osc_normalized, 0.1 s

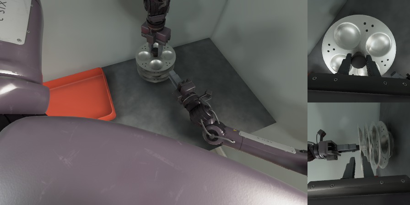R 485 66 883, 69 73 -2, -1 -1 -100, 17. L 576 172 902, 0 0 -100, -22 -98 0, 34. Base. Camera 113 20 1368, 41 14 -90, 33 -94 0

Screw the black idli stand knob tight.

[0.000, 0.000, 0.000, 0.000, 0.000, 0.000, 0.69, 0.005, 0.000, 0.000, -0.009, 0.000, -0.335, 1.00, 0.000, 0.000, 0.000]
